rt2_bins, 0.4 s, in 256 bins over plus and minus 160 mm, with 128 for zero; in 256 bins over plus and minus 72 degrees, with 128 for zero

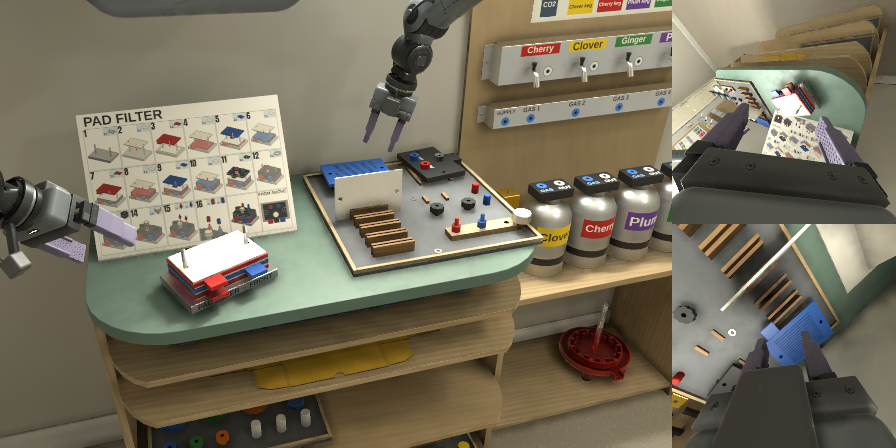R 378 -328 151, 2 31 -95, 34 89 30, 48. L -139 175 244, 41 -54 -73, 35 84 -43, 94. Base. Camera -954 -77 735, 85 -9 -51, -12 -99 -1

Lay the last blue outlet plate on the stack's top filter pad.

0 130 125 109 112 127 151 124 128 128 128 128 128 128 0 128 128 128
